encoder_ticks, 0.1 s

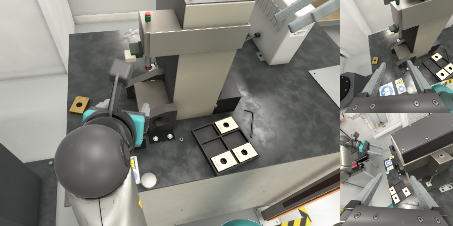R joints 74 18 -43 100 -88 82 16, 397 110 370, 3 79 -62, 87 -32 -37, 80. L joints -25 49 64 120 -96 86 -21, 325 440 257, 74 -17 -65, -27 -96 -5, 61. Torso joints 400. Camera 55 441 623, 54 -18 -82, -22 -97 7
2885,2251,1559,3184,1041,2985,2225,80,1767,2607,2782,3413,957,3026,1805,61,400

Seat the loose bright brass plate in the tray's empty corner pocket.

2886,2251,1558,3184,1041,2985,2225,80,1771,2597,2743,3303,952,2992,1692,61,400
